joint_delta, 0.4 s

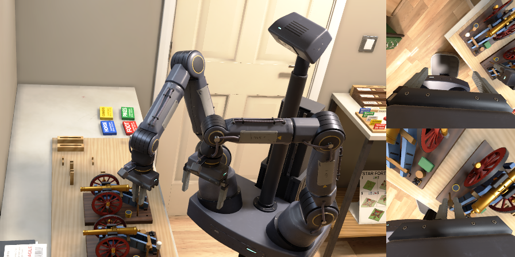R joints 44 6 37 118 -28 58 8, 350 -301 95, 0 1 -100, 0 -100 -1, 14. L joints -49 31 0 78 -13 86 51, 372 -65 251, 0 0 -100, 0 -100 0, 110. Torso joints 477. Base. Camera 1512 482 1208, -76 -41 -50, -54 83 14

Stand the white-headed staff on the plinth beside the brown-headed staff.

R498498501501498501503513 B500500500
